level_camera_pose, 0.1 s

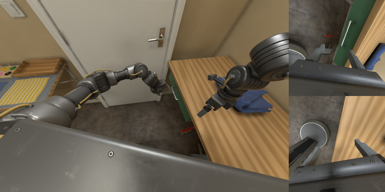R 310 421 210, 0 100 0, 84 0 54, 110. L 151 592 436, 57 81 12, 79 -59 17, 75. Base. Head 12 56. Camera 1391, 0 83 56, 100 0 0
R577605302500600500584500554110 L538648359557581512579441517075 B500500500 E500500

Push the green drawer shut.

L528640354549586512584450521082 E500499
